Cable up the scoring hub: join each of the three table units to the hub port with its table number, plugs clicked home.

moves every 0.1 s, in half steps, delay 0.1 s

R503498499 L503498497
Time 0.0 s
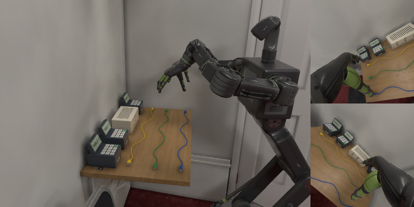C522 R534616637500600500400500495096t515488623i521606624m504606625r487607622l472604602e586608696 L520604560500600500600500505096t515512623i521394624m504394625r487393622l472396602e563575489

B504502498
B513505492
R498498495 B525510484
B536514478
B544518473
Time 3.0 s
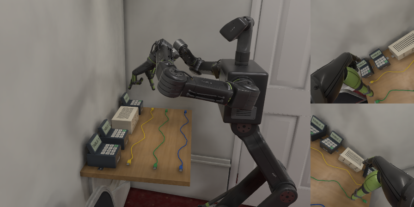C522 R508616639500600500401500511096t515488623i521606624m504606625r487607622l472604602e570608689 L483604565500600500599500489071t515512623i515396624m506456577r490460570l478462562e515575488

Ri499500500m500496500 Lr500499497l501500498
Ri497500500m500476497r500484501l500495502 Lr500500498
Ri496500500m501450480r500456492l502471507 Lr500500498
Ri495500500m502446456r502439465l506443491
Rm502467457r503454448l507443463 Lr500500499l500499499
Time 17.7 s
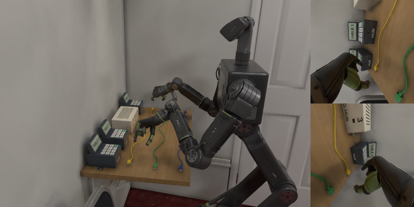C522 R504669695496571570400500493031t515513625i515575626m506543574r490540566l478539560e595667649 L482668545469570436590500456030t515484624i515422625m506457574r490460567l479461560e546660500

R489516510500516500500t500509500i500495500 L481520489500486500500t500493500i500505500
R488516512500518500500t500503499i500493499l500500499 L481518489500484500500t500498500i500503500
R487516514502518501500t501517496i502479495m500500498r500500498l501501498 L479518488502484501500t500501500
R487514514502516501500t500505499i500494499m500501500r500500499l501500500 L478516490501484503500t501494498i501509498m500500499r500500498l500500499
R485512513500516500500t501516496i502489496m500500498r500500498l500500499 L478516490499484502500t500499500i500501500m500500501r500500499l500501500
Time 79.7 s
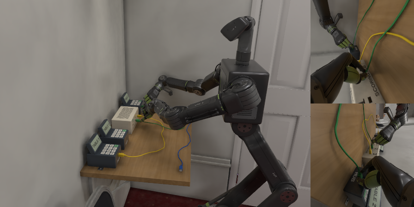C522 R483679697429571505496502400004t516534625i515562626m507543572r490540565l478540558e574639677 L479679637432571519474501403000t520461624i517449625m506455563r490457556l478459551e523630534

L468512494t495491497i502509497m500500503r500501502l501501502
L463512494t495492497i502508497m500501504r500501504l501501503
L462512491
L462514491t493490497i500508497m500500503r500501503l500501503
hold
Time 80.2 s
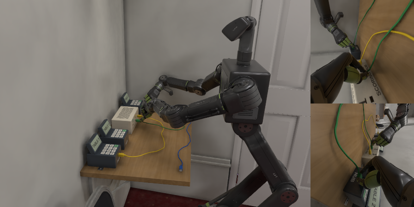C522 R483679697429570505496502400004t516533625i515562626m507543572r490540565l478540558e574639677 L478678637433572519474501404000t523462624i518451625m506456567r490458560l479460554e523629535

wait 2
Rt500501500i500499500 L461512489
Rt499500500i500501500 L462510487
Rt500498500i500502500 L460510486
Rt500495500i499504500 L460508486t493488497i501509497m500500501
Ri499504500 L458506487t493487496i502510496
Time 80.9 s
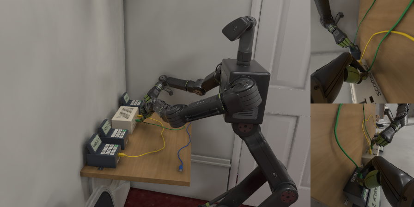C522 R483679697429571505496502400006t515532625i515564626m507543572r490540565l478540558e574639677 L478678637433572519473501404000t523462624i517451625m506456569r490459561l478460556e523629535

Ri500502500m500500501 L457506489t493486496i502512496m500501500
Rr500500501l500500501 Lt493486495i502514494m500500499r500500499l501499499
Rm500500501 Lt493485495i502515494m500500498
Ri500499500 L466508489t494483494i503516493
Rm500500501l501499500
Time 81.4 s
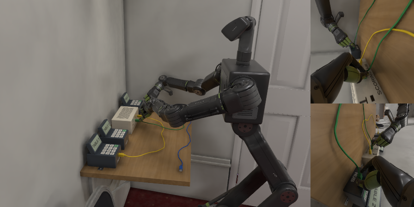C522 R483679697429571505496502400011t515529625i515566626m507543573r490540565l478540559e574639677 L477678637433572519473501404000t523461625i517450625m506456569r490459561l479460555e523628535

Lt494481493i503518492m500500499r500499499l500500499
Ri500500499 Lt494480493i503520491
R494502499i500500499 Lt494479492i503522490m500500499r500499498l500500499
R491504500 Lt494478491i503523489m500500499
R489506499 Lt494478490i503525488m500500498l500500499
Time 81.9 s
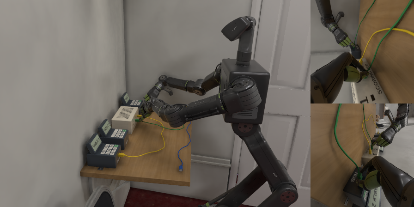C522 R483679697429571505496502400011t515529625i515565625m507543574r491540566l479539559e573639677 L477678637433572519473501404000t524459625i518448626m506456567r490458559l479460554e523628535

Lt494477490i504526488
R494502499 Lt494476489i504527487r499500499l500499499
Lt495475488i505527486m500499499
Lt495473488i505528486r500499499l500499499
L469508490t495472487i505529485r500499499
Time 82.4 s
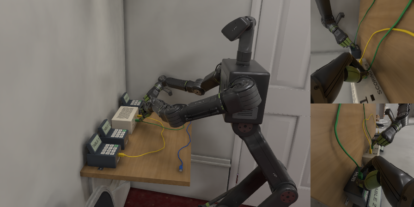C522 R482680697429571505496502400011t515529625i515565625m507543574r491540566l479539559e573639676 L477678637433572519473501404000t523460625i517449625m506455564r490458558l478459552e523628535

L478506490t496471486i506530484m500500499r500499499l500500499
L488502492t497472487i505529485r500500499
L498498495t495484493i503517492m500501502r500501502l501500501
L504496495t493497498i500502498m500502507r500503504l501502505
L506496496t493513500i498486500m500501509r500501505l501502507
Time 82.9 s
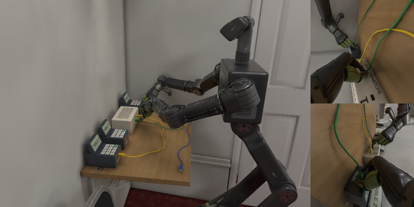C522 R481680697430571504496502400011t516529625i515565625m507543574r491540566l479539559e573639677 L477678637432571518474500403000t521460624i516447626m506456567r490459559l479459553e523629534

R505490498t499495499i500504500 L508490497t493508500i499491499m500500507r500501504
R515474496500504500500t498494499 L517472497502496501500t494518500i498482499m500500502l500501503
R527460495500510500500t499496500 L532454493502492501500t498511500i499490500m500500502r500500502e494498489
R535454492502522501500 L550444481499480502500t500506500m500500501r500500502l500500501e491492487
R539458487502530501500t500501500 L556448464499470502500t501501500i500499501r500500502e492496483
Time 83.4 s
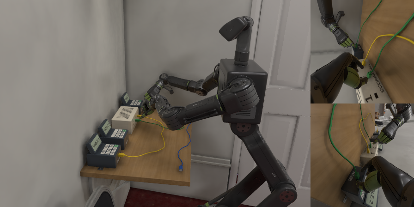C522 R484674697430571509490502401018t515523624i515569625m507543574r491540566l479539559e579640678 L482671635431571515479500402017t514476624i515431625m506457574r490459564l478461559e522630531

R543470489499534502500t500501500 L549472441500464500500r500500502e501516474
R546482490499534502500 L541498424500462500500e509534467
R548494491500534500500 L536508417500462500500i500501500
R550502492499534502500 L536510417500464500500
R550506492499534502500 L536508417500464500500
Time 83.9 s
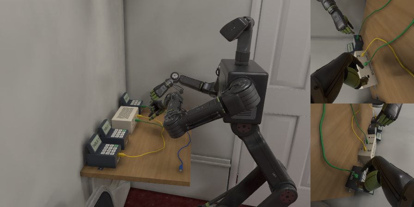C522 R498670696437570533456502410017t515524624i515569625m507543574r491540566l479539559e605646677 L495668615430571490515501401018t515476624i515430626m506457574r490459566l478461560e523637520

R549508494500534500500 L537510416498464499500
R549506494500534500500 L537510416498464499500
R549506494499534502500 L536510417498462499500
R548508496499536502500 L536510417498462499500
R548508496500536500500 L536510417498464499500
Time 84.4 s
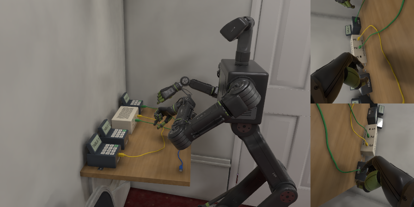C522 R512672696450570550429501429017t515524624i515569625m507543574r491540566l479539559e621652668 L505670592438571467547501412018t515476624i515430626m506457574r490459566l478461560e529646513

R548506496500534500500 L534512417497464501500
R548506496502534501500 L534512417496464500500
R548506496502536501500 L535512415496464498500
R546506495500534500500 L535510419498464499500e558552478
R544506496500532500500 L532510425498466499500e609582482
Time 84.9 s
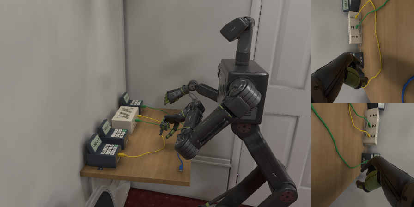C522 R525675696467570563412500453017t515524624i515569625m507543574r491540566l479539559e628658656 L513672571450571450571501430018t515476624i515430626m506457574r490459566l478461560e534652507

R541506497500530500500 L531510428498468499500e629582487
R541504497500532500500 L531510424496468498500e625564487
R546506497500534500500 L531510418496466500500e617546485
R546506497500534500500e505516441 L533512414497464501500e607532483
R546508497500534500500e510508454 L532512416498464499500e596522483
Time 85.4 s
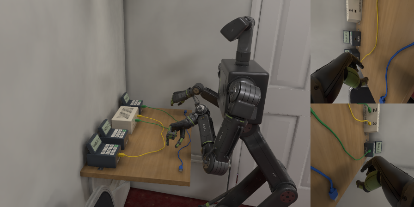C522 R539677695489571570401499485017t515524624i515569625m507543574r491540566l479539559e631665635 L523675547471571436591500459018t515476624i515430626m506457574r490459566l478461560e570671500

R546510497501536498500e512504459 L531514418496466498500e584512479
R545512499501536498500e511502461 L530518419496466500500e581506478
R542510500502528501500e520496472 L525518430497474501500e575502480
R538510498500520500500e531488486 L518514447498484499500e565500484
R525506498500510500500e522490495 L510508469e539498492
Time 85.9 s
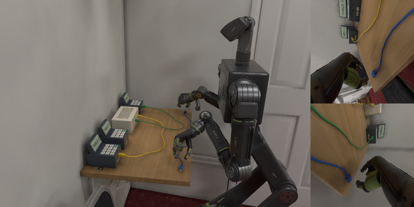C522 R552680695508571570401499513017t515524624i515569625m507543574r491540566l479539559e636664627 L531679528489571430599500484018t515476624i515430626m506457574r490459566l478461560e591673495

R509500500e510496498
Re503500499
L497500501
hold
hold
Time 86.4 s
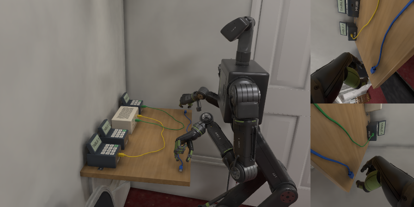C522 R553681695509571570401499514017t515524624i515569625m507543574r491540566l479539559e638664627 L532680527489570430599500484018t515476624i515430626m506457574r490459566l478461560e593673495

hold
R501496498 L496502500
L496504500
hold
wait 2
R500516496e515490507 L496518498e519498502
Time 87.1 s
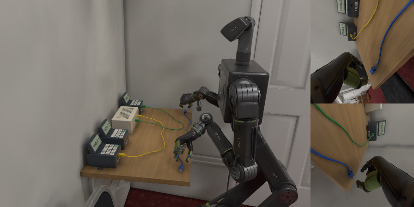C522 R554680695509571570401499514017t515524624i515569625m507543574r491540566l479539559e638664627 L532680527489571430599500484018t515476624i515430626m506457574r490459566l478461560e593673495

R501534494501498498500e525484512 L495534497e534498502
R502536496501496498500e522486510 L496536498e527498499
R501530498t500505500i500496500e516490509 L498530499t500496500i500505500
R498520499e511492509 L498520499
R498512499i500496500e508492510 L496512498t500496500i500506500
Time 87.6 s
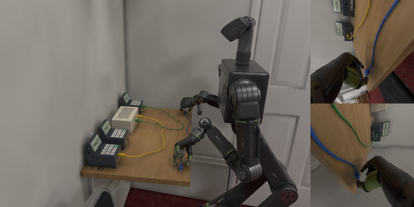C522 R554688695509570570401500512014t515527624i515567625m507543574r491540566l479539559e643661630 L531688527490570430599499485014t515474624i515433626m506457574r490459566l478461560e598672494

Rt500504500i500496500e508492512 L496506498t500497500i500506500
Rt500504500i500496500 Lt500497500i500506500
Rt500504500i500496500e504494511 Lt500497501i501506500
Rt500504500i500496500 Lt500497501i501506500
Rt500504500i500495500 Lt500498500i500503500
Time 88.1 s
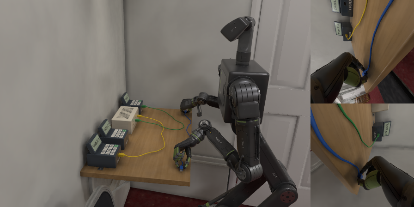C522 R554689695509570571401500512005t515532624i516562625m507543574r491540566l479539559e644659632 L531689527489571430599500484006t515470625i516441626m506457574r490459566l478461560e598672494

Rt500503499i500497499 Lt501494498i501507498m500500499r500500499
R498494499t501509497i502491497m500500498r499500498l500501498 L499496497t501488496i502512495m500500497r500500497l501500497
R499476497500496500500t501515495i502486495m500500497r500500497l500500497 L501478498500504500500t502484494i503516493
R496454494500490500500t501515495i502486495m500500497r500500497 L497458501500512500500m500500497r500500497
R484438482500478500500t501515495i502485495m500500497r500500497l501500498 L490446508500522500500t502483495i503516494m500500497r500500497l501500497e504500506
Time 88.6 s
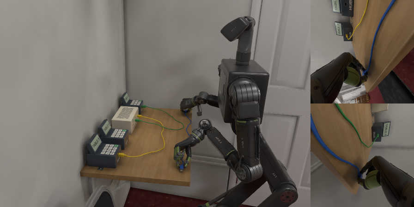C522 R554686694507570571400500510003t515534624i516560625m507543572r490540563l479539557e646657636 L531686527488570430598500482004t515469624i516443625m506456572r490459563l479461557e598672494

R469436466500468500500m500500497r500500497l501501498 L481444518500532500500m500500497e501502507
R456448451500464500500m500500497r500500497l501501498 L470452526500536500500m500500497r500500497l500500498
R445466442498464499500t502515495m500500497r500500497l500500498 L462464531500536500500m500500497r500500497l500500498
R439482437498464499500 L455476536502536501500
R437492436500464500500m500500497r500501498l500500498 L453486540502536501500m500500497r500499498l500499498
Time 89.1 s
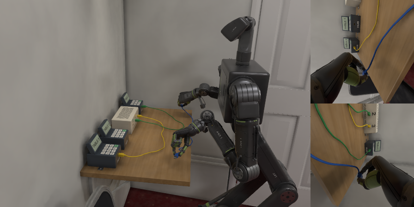C522 R543673683486571569402500480002t515534624i516560625m507544567r491540559l479540554e645650651 L523673534467570437588500453003t515468624i517443626m506456567r490460559l479461554e592673495

R440498435500462500500 L453494540500536500500
R440500435500462500500m500500497r499501498l500501498 L453498540501536498500
R439500437499464502500 L452500542503536499500m500499498r499499499l500499499
R439498437499464502500 L452500542502536501500
R439498437498462499500m500501499r500502499l500501499 L451500539502536501500
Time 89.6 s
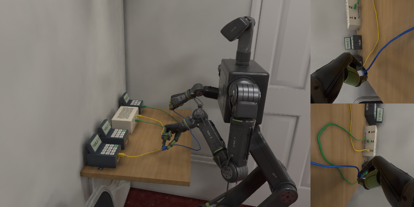C522 R525673665463570561415500448002t515534624i516560625m507544564r490541557l478541551e634650663 L510672546448571452568500427004t515468624i517443626m506456564r490458557l478459552e579672492

R439498437498462499500 L451500539502536501500t503484495r500499499l500499499
R439498437499464502500 L451500539500536500500
R439498437499464502500e429494535 L451500539501538498500
R439498437498462499500e424492531 L454500538503538499500
R439498437498462499500e421490528 L454500538502536501500
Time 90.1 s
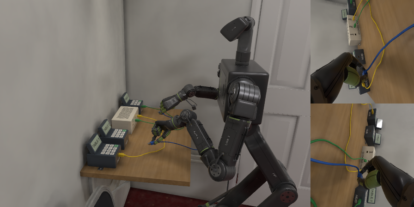C522 R508673648445570544438500422003t515534624i516560625m507545563r490543556l478542550e615648674 L496672559435571472539499408004t515468624i517443626m506455563r490457556l478458551e565667489

R438498438499462502500e420492521 L451502539502536501500
R440502439499462502500 L453508540501538498500
R441508438497462501500 L455514536501538498500
R440516439498464499500 L455520536502536501500
R440522448498466499500 L455524532502534501500
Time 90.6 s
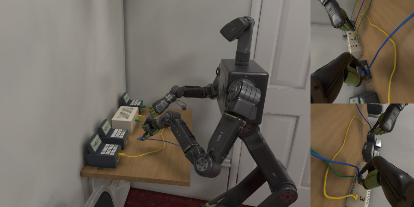C522 R492674632434570525465500406003t515534624i516560625m507545563r490543556l478542550e597646677 L484674570430571493509499400004t515468624i517443626m506455563r490457556l478458551e552661487

R444522459499470502500 L455522530503532499500
R455514473499482502500 L461514522503520499500
R469508486497492501500 L474508514500508500500
R485502493 L489502506
hold
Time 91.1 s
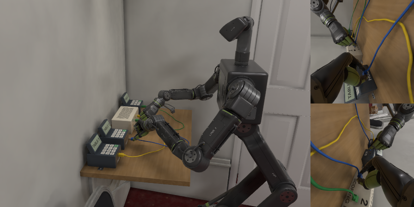C522 R478679623430571510485499401003t515534624i516560625m507545563r490543556l478542550e581647673 L472679578430571509487500401004t515468624i517443626m506455563r490457556l478458551e541654488

hold
hold
hold
hold
R503496499 L503498499
R505496498
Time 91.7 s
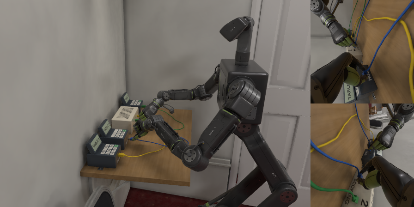C522 R478679623430570510485499401003t515534624i516560625m507545563r490543556l478542550e581647673 L472679578430571509487500401004t515468624i517443626m506455563r490457556l478458551e541654488

L504496500
hold
hold
hold
R495496497503500499500 L496498498t504484495r500499500
R488494497 L493498501502502501500
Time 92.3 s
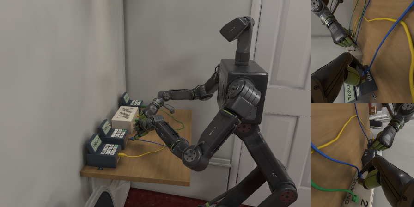C522 R478679623430571510485499401003t515534624i516560625m507545563r490543556l478542550e580647673 L472679578430571509487500401004t516468624i517443626m506455563r490457556l478458551e541654488

R490496498 L492498503
R493498497 L494498504
R495496496 L495496502
R495496496 L496496500
R493498497 L494498499
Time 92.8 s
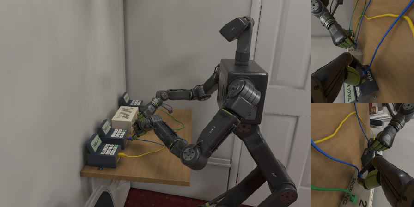C522 R475679622430571510485500401003t515534624i516560625m507545563r490543556l478542550e578648672 L470679579430571510487501401004t517468624i517443626m506455563r490457556l478458551e540653489

R492498498 L493498501
L494498499
Lt500484495
hold
hold
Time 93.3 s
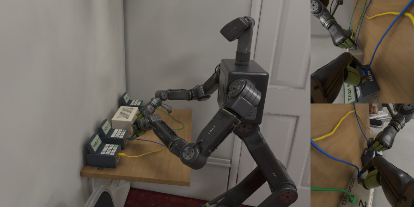C522 R474679622430571510485500401003t516534624i516560625m507545563r490543556l478542550e577648671 L469679580430571510486501401004t519468624i517443626m506455563r490457556l478458551e539653490

R497498501499496502500 L495498496500504500500
R495498502499492502500 L494498495500510500500t498484495
R494496504500492500500 L492498494500510500500
R492496503502492501500 L487498494500508500500
R491498505502490501500 L485498493499508502500
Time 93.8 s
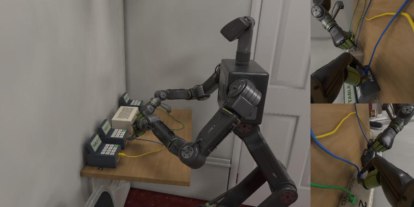C522 R474679622430571507490499401003t517534624i516560625m507545563r490543556l478542550e576647672 L469679579431571514481501402004t519468624i517442626m506455563r490457556l478458551e537651488

R489498506500490500500 L484498492501506503500
R489498504500492500500t499514495i503484494 L487500494502506501500
R490498502 L487498494500504500500
R490498502499498502500
L493500497t497485495
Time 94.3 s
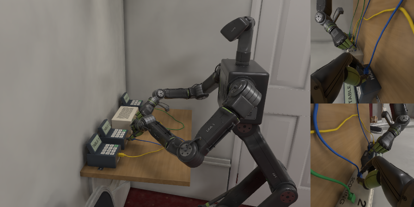C522 R473679623430571502497500400003t517534624i516560625m507545563r490543556l478542550e574646672 L467678579432571518475501403004t519467624i517442626m506455563r490457556l478458551e535648487

hold
hold
hold
R493498501t497514495
R495498502502500501500 L497500497
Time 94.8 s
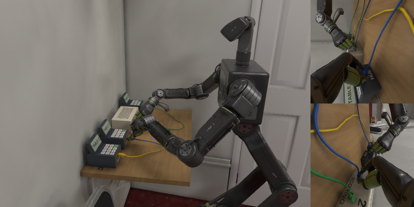C522 R473679623429571501498499400003t517534624i516560625m507545563r490543556l478542550e574646672 L467678579432571518475501403004t518467624i517442626m506455563r490457556l478458551e535648487

R496498500 L504500495
R498498499 L512498499500496500500
L513496501500490500500
hold
L504496500
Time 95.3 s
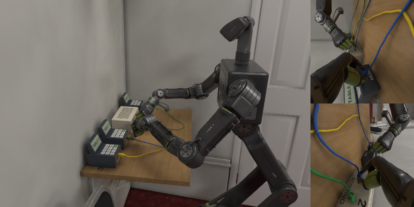C522 R473679623430571501498500400003t516534624i516559625m507545563r490543556l478542550e575646672 L468678579431571515480501402004t514467624i517442626m506455563r490457556l478458551e537650487

Lt503485495
hold
hold
hold
hold
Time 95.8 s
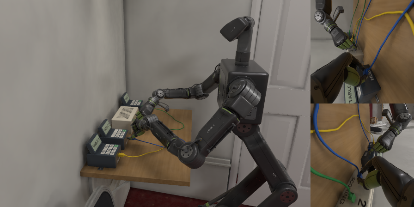C522 R473679623429571501498500400003t516534624i516559625m507545563r490543556l478542550e575646672 L468678579431571515480501402004t514468624i517442626m506455563r490457556l478458551e537650487

hold
L501500498505494498500
L500500500512488497500
L500498500515488496500
L499498497512488497500t504485495
L499498497508492497500
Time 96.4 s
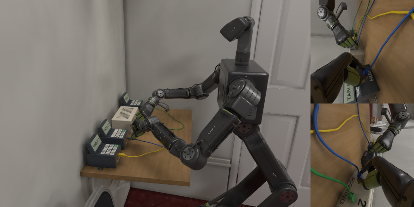C522 R473679623429571501498500400003t516534624i516559625m507545563r490543556l478542550e575646672 L468678579432571515487509401004t515468624i517442626m506455563r490457556l478458551e540653488

L501500498503498499500
L501498498
hold
hold
hold
L501496498500502500500
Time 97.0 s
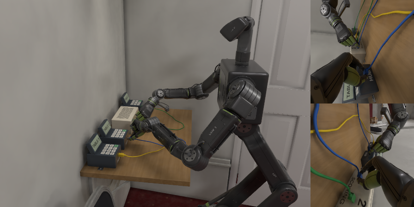C522 R473679623429571501498500400003t516534624i516559625m507545563r490543556l478542550e575646672 L468679579432572515489511401004t516468624i517442626m506455563r490457556l478458551e541654488

L500496500500504500500
L498498499
L496498498
L494498499
L494498499
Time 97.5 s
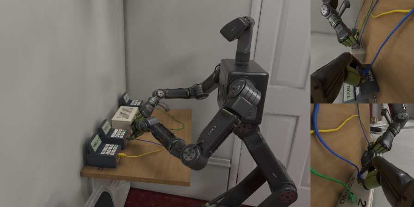C522 R473679623429571501498500400003t516534624i516559625m507545563r490543556l478542550e575646672 L467678579432572517488511401004t516468624i517442626m506455563r490457556l478458551e539653488

L496498500
L494498499
hold
hold
hold
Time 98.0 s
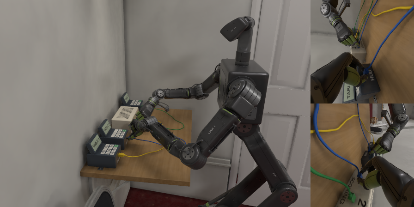C522 R473679623429571501498500400003t516534624i516559625m507545563r490543556l478542550e575646672 L466678580432572517488511401004t517468624i517442626m506455563r490457556l478458551e539652488

Rt499526490i504474488m499500501r500500501l500500501 L495498496500504500500t501474490i504528487m500500501r500501501l501500501
Rt502539480i507462477 L494496493500506500500t504461480i508540475
R495496502t503542476i508459473 L493498492502506501500t505458477i509543471
R492496503m500500499 L488498492502506501500t505458476r500499499
R489496504502498501500r500501499 L485498493500506500500m500500499
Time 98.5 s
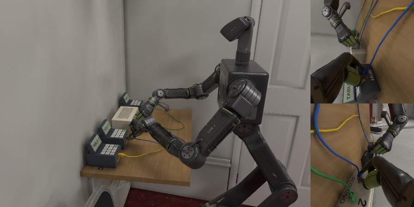C522 R473679623430571501498500400001t516536623i516560625m506545564r490543557l478542551e574645672 L466678579434572520483512402002t517465623i516442626m506455564r490457557l479458551e537650487

R485498504t504540477i509457472 L484498492499506502500t504460478i510544470l500500499
R480498504499498502500t503539478 L481498493501506503500i511546469
R477496507499498502500 L481500493502504501500
R473496510 L482500496t503463479i511547468
R472498509501500503500t502537479i509455471l501500499
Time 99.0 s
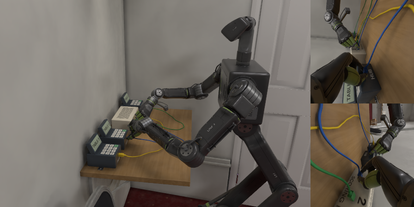C522 R471679624430571499501499400000t517539623i516563625m506545563r490543556l478542551e572645671 L465678579435572524478512403001t518463623i516440626m506455563r490457556l478458551e535648486

R472498509501500503500 L484498497
R470498508t503536478i509454473
R470498504
R474498499 Lt502464480
R485500493501506503500 L487498499
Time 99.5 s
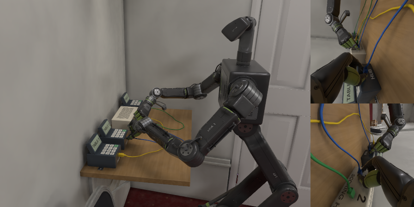C522 R470679625430572498502500400000t522544621i516566626m506545563r490543556l478542551e571645670 L465678579435572524478512403001t518463623i516440626m506455563r490457556l478458551e535648486

R498500490501512503500t499525486i506461482 L489498499501496503500
R504500486499516502500t500509496i502486496 L494498499
R507500485499516502500t500501500i501500500 L497496501501496503500
R507500490499512502500i500501500
L496496498502498501500
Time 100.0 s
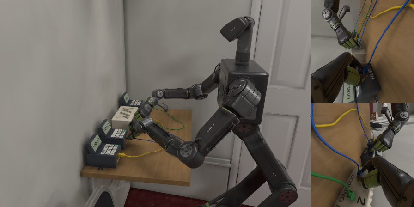C522 R471679624429570506491500400002t521538623i516566626m506545563r490543556l478542551e574646671 L465678579434572522480511403001t517463623i516440626m506455563r490457556l478458551e536649486

Rt494497501i499498499m500499511r500497510l500498508
Rt495502500i500492498m500499510r500497509 Lt502464481i511548467
Rt496505498i501490497m500500504r500499503l500499503 Lt501472487i508539478
Rt498503499i500495499m500500501r500500501l501500501 Lt500490497i502515496
Rt498495500i500502500m500500502r500500502l501500501 L501498498499500502500t500501500i500499500
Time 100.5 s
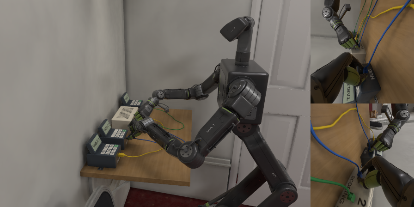C522 R471679623429570507490500400003t517535624i515563625m506544571r490541563l478540557e574646671 L465678579434572522480512403002t517465623i516440626m506455563r490457556l478458551e536649486

Rt498490501i499506501m500500502r500499503l501499502 L511502496494502504500t500502500i499496500
Rt499489501i500507501m500500502r500500502l500500502 L522506495489506506500t500504499i499495499
Ri500505500m500500502 L533508495489508506500t499507500i499494499m500501505r500502503l500502504
Rt500497500i500502500l500500501 L533506495489506506500t499506501m500501504r500501503l500501503
L521502497492504503500i500498500m500501508r500502506l501502505
